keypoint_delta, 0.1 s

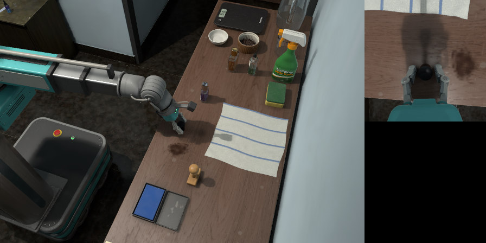R -31 935 627, 42 90 -10, -22 0 -97, 38. Camera 953, -3 82 57, 100 3 0

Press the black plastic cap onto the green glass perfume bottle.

R500500500492500465508501535
